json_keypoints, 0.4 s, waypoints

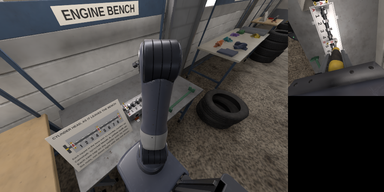R 435 -275 339, 16 0 -99, 99 5 16, 33. Base. Head -40 48. Camera 1 101 778, 51 -43 -74, -65 -76 0
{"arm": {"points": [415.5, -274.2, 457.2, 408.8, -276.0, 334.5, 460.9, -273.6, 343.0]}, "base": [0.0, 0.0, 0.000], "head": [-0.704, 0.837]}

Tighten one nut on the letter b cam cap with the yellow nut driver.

{"arm": {"points": [418.5, -274.9, 456.6, 427.6, -276.0, 336.6, 447.7, -275.1, 339.8]}, "base": [0.0, 0.2, 0.000], "head": [-0.701, 0.837]}
